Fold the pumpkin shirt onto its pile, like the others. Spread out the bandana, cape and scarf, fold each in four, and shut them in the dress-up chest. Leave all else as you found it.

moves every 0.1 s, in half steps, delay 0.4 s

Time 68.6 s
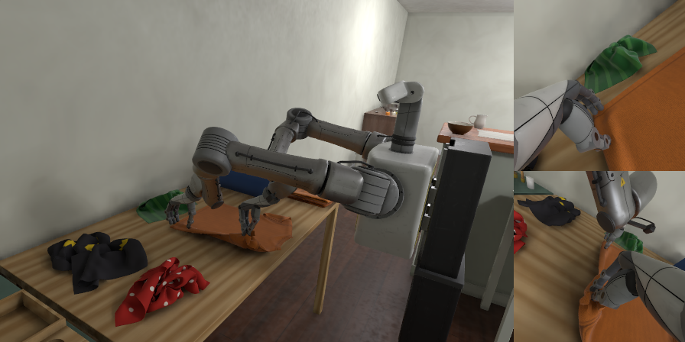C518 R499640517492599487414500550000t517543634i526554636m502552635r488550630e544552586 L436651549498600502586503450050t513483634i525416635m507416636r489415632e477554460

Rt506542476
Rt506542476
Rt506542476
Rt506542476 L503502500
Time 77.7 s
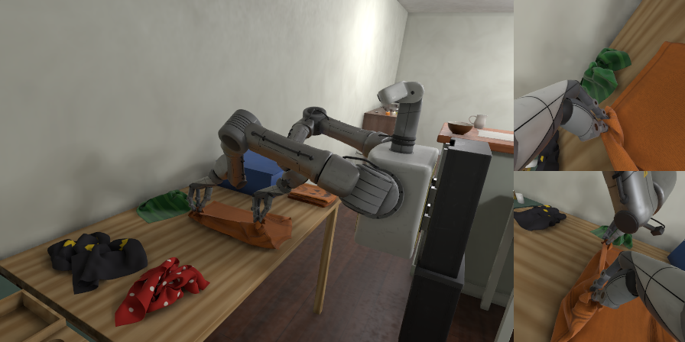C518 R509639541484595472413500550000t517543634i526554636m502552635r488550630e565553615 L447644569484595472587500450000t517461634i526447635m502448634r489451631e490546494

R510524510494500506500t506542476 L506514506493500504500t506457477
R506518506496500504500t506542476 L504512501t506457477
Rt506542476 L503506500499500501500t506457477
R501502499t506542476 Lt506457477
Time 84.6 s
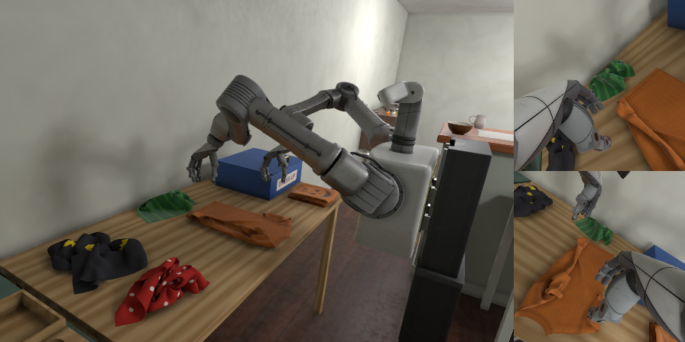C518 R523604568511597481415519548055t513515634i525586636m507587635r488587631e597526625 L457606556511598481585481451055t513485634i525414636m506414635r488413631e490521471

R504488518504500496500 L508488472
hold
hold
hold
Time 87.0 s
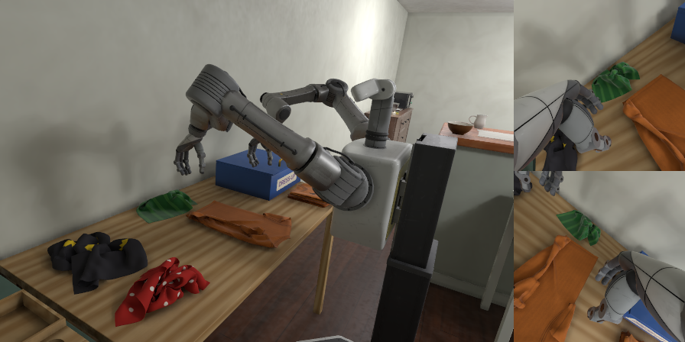C518 R510597590523596487417526548055t513515634i525586636m507587635r488587631e588524636 L447598551523596487583474451055t513485634i525414636m506414635r488413631e473516459

R510502479500480506500t502511500i500489500m500490500r500490500 L497502506503520500500t502490500i500511500m500510500r500510500
R513504473500476508500t502511500i500489500m500489500r500490500 L497504508504524501500t502489500i500511500m500511500r500511500
R515508470500474508500t502509500i500494500m500490500r500490500 L499506510504526501500t502490500i500506499m500511500r500507500
R514512472499474507500t501503500i500494500m500495500r500495500 L499510513504526501500t501496500i500506499m500505500r500505500
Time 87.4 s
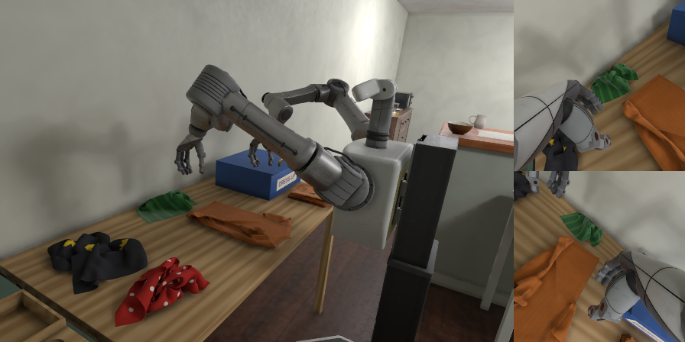C518 R511597588522597488414525545047t513520634i525582636m507583635r489583631e588524637 L447598552521597487581475447048t513481634i525418636m506417635r488417631e473516459

R513514473499474507500t500503500m500496500r500496500 L499514513504526501500t500497500i500504500m500504500r500504500
R511516474499474507500t500506498i499494498m500498499 L500518514504526501500i500501500m500501500
R511518474499474510500t500501500i500499500m500499500r500499500 L500516514506526503500t501488497i499505499m500504499
R511520472499474510500t500500501 L503520514506526503500t500499500i500501500m500501500e490520510
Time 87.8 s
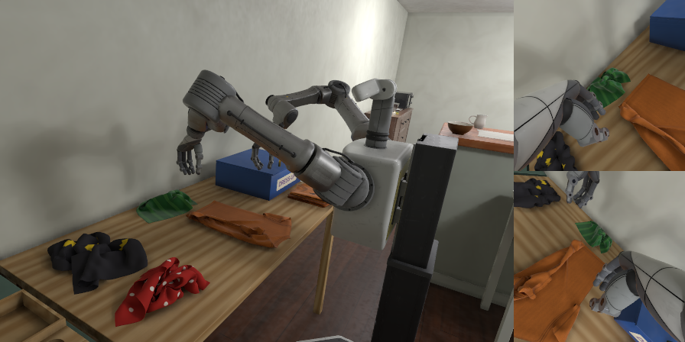C518 R513599583518598492406520529022t515532634i525571636m507569635r489570631e590526638 L446599554518597485570477433022t515469634i525429635m506431635r488429631e471519458

R510522473497474508500t500498501 L503522514504526501500t500495498i500504499m500502499
R510524476499474507500 L503524514504526501500t499504502i501499501m500499501
R508526477500474508500e499518507 L504528516504526501500
R508528477500474508500e496520507 L504528516504526501500t499503501
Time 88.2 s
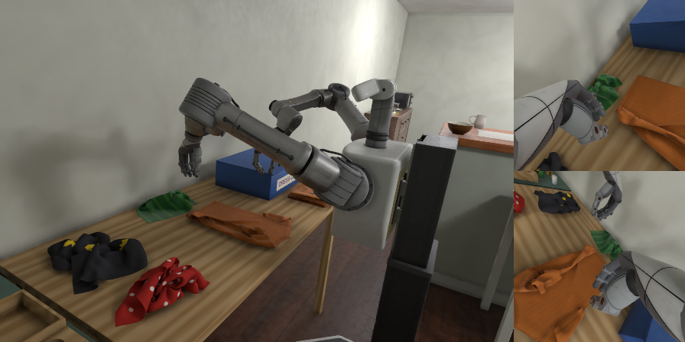C518 R515603578513599494401514510016t516535634i525566635m506567635r489568631e591529640 L445603557514598485556480420012t517462633i524434635m506434635r488432631e469524459

R510528476497474508500e497524508 L504528516506526503500i500499500
R508530477497474508500e496526510 L504530516506526503500
R507534479500474508500 L506532517504526501500
R507536479500474508500 L506534517504526501500
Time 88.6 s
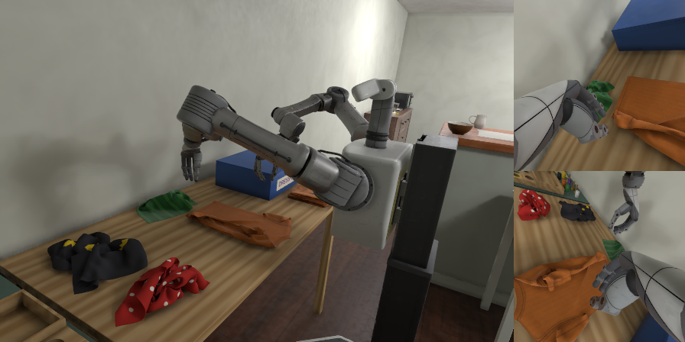C518 R516608573509600496401508491017t516534634i525567636m507568635r489568631e591532641 L446609561510598485540482410016t516465635i525433636m506433636r488432631e467528461

R506536480497474508500 L506534517504526501500
R506534483497474508500 L506534517504526501500
R506536483500474508500 L509536517504526501500
R504538482500474508500 L507536518506526503500
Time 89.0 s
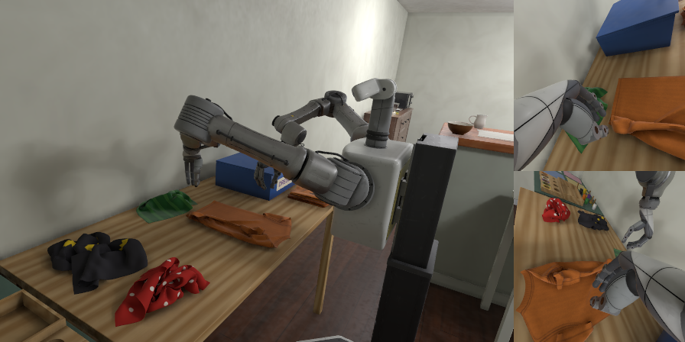C518 R517615568504600497404503472018t516534634i525567636m507568635r489568631e590537643 L446615565506599486522485403016t516466634i525433636m506433636r488432631e464534463

R503538480499472507500 L507536518506526503500
R503538483497472508500 L507536518503526503500
R501538484499474510500 L509538517503526503500e496544527
R503542486496476510500e487526501 L510542518500524503500e499542535
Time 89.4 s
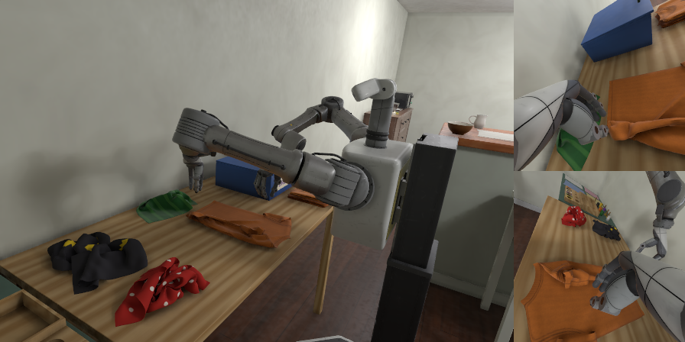C518 R518623565498600496411497454018t516534634i525567636m507568635r489568631e589543644 L447623569502599488503488401016t516466634i525433636m506433636r488432631e462543466

R503544483492476509500e469484486 L510542518499518501500e500540542
R501542484492480509500e436422456 L510540518496514501500
R499538490492486509500e412394433 L509536514496510501500
R500534494493488507500e418422435 L507534513496510501500
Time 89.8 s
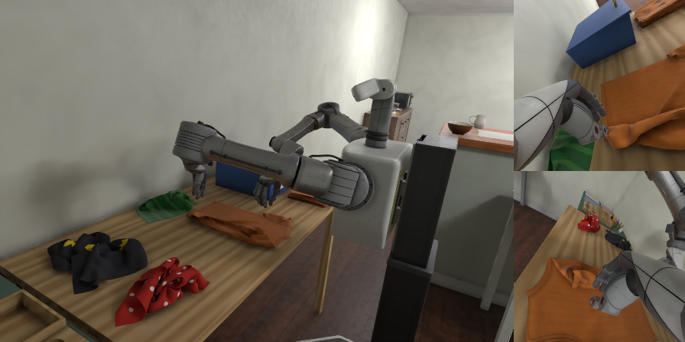C518 R518632562493600495423491437018t516534634i525567636m507568635r489568631e587550646 L448632573498600491484491402016t516466634i525433636m506433636r488432631e461551471

R501540493494486506500e432474455 L509540514496510501500
R503548492493484507500e445516476 L513546521494510503500
R503546492493484507500e460532489 L511546520494510503500
R503536494494486506500e476536496 L509534514496508501500
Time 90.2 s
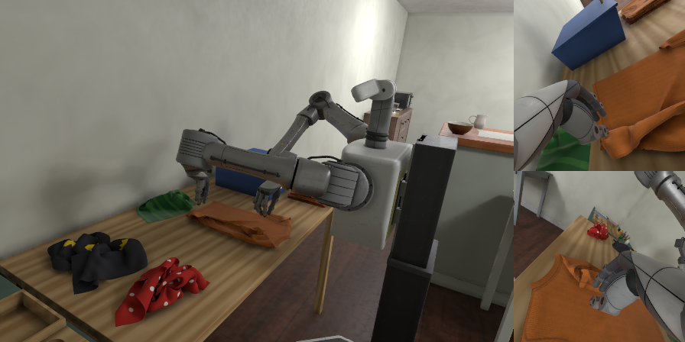C518 R517640560488598487433482428018t516534634i525567636m507568635r489568631e576539638 L449640577497599488474487404016t516466634i525433636m506433636r488432631e461558478

R503522494497492503500e486524500 L506520506499506501500
R501508496e489506497 L504506501
Re491500494
R501498496500500500500
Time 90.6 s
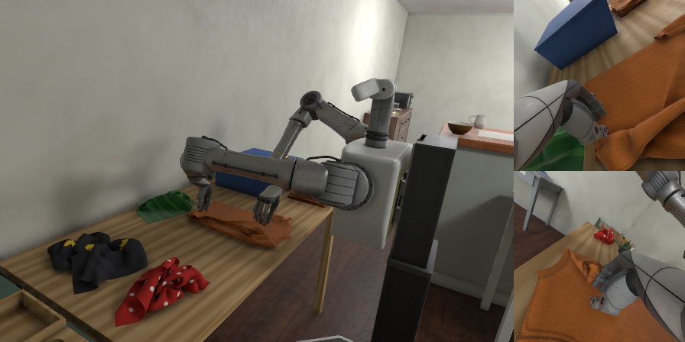C518 R517650558485597480442475422018t516534634i525567636m507568635r489568631e566539633 L451650581495599484467483407016t516466634i525433636m506433636r488432631e463564485

hold
hold
hold
R499500493 L500498494
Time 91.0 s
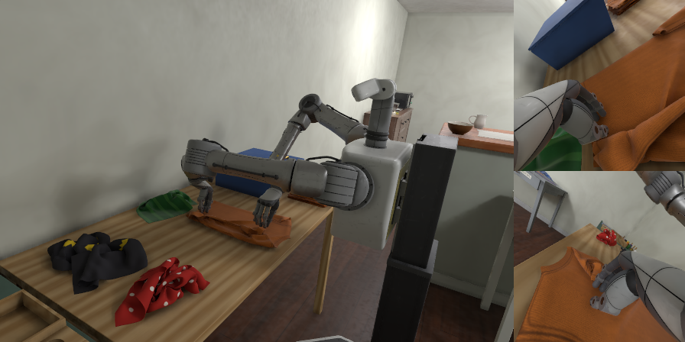C518 R517652558485597479444474421018t516534634i525567636m507568635r489568631e565542634 L451652582494598484466483408016t516466634i525433636m506433636r488432631e464567488

R494500486 L499498490
R490498479e492516500 L494498486
R489498475 L493498484
R486498472 L493498482
R486500469 L491498480
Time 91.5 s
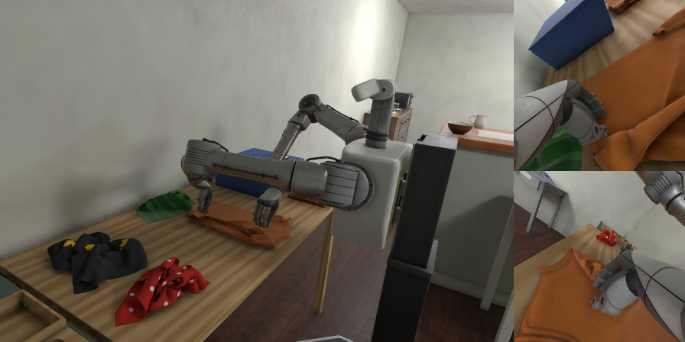C518 R517652557485597479444474421018t516534634i525567636m507568635r489568631e564542633 L451652581494598484466483408016t516466634i525433636m506433636r488432631e463567487

R484500468 L490498479
R483498469 L491498480
R483498469 L491498480
R484498468 L491498480
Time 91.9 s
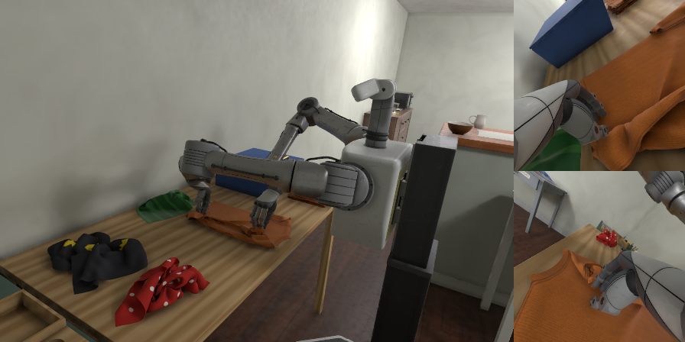C518 R514652552485597479444474421018t516534634i525567636m507568635r489568631e563546634 L449652578494598484466483408016t516466634i525433636m506433636r488432631e463567485

R484500468 L490498479
R484498468e477514486 L490498479
R484498468e474512483 L491498480
R484498468e476512485 L491498480500498500500
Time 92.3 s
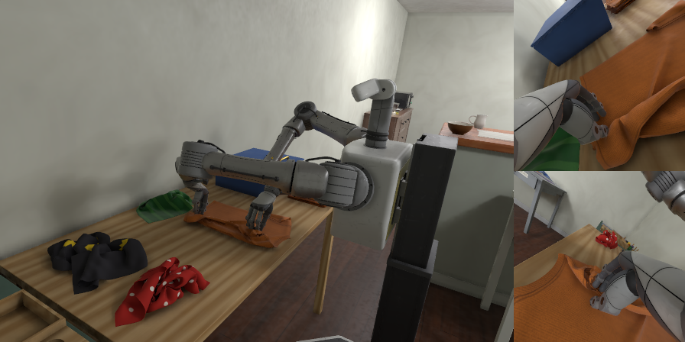C518 R510652546485597479444475421017t516534634i525567636m507568635r489568631e560551633 L447652574494599484466483408016t516466634i525433636m506433636r488432631e462567481

R486498469e477512486 L489498480
R484500470e476514482 L491500480
R483498469e477510483 L490498482
R484500468e477510483 L491498480
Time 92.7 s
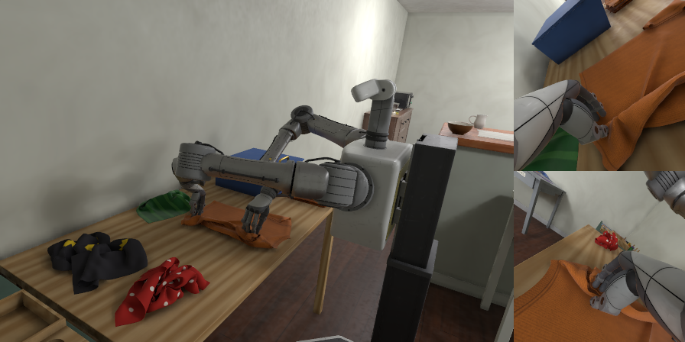C518 R506652539485597479444474421017t516534634i525567636m507568635r489568631e556555631 L445651570494599484466483408016t516466634i525433636m506433636r488432631e461567478

R484498468 L491496480
R486500469 L491498480
R486498472 L491498483
R489498475 L493498484
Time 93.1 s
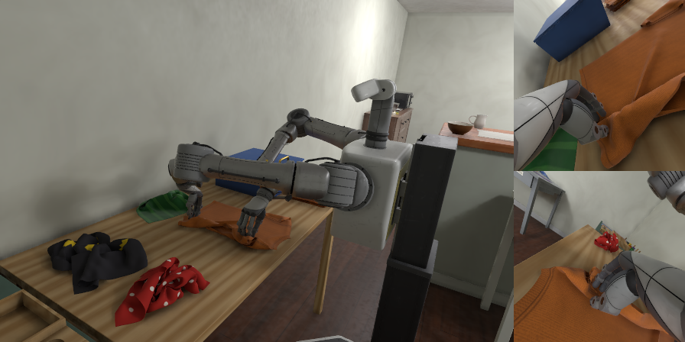C518 R502652533485597479444475421017t516534634i525567636m507568635r489568631e551558628 L442652566494599484466483407016t516466634i525433636m506433636r488432631e460567474

R491498480 L496498487
R493498484 L497498492
L500498494
hold
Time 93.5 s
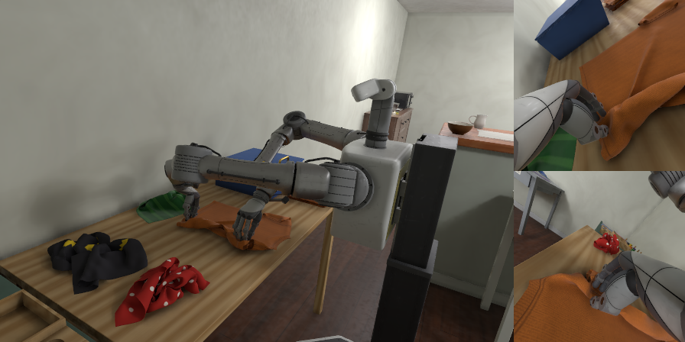C518 R499652527485597479444474421017t516534634i525567636m507568635r489568631e547561624 L440652563494599484466483407016t516466634i525433636m506433636r488432631e459567471

hold
hold
hold
hold
